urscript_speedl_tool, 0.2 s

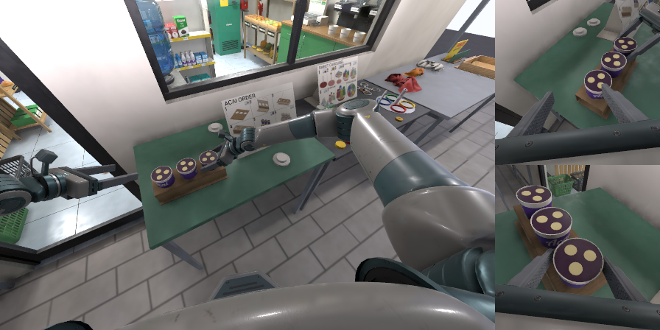R -184 585 507, -75 65 15, 20 0 98, 97. L -448 475 356, 28 64 72, 93 -1 -36, 97. Base. Head -10 50. Camera 671, 0 77 64, 100 0 0

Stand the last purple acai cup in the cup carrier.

speedl(in_tool([0.043, 0.002, -0.128, 0.00, 0.00, 0.00]), a=5) # right
rq_move(63) # right
speedl(in_tool([0.000, 0.000, 0.000, 0.00, 0.00, 0.00]), a=5) # left
rq_move(61) # left
set_base([0.000, 0.000, 0.00])
set_head([0.00, 0.00])
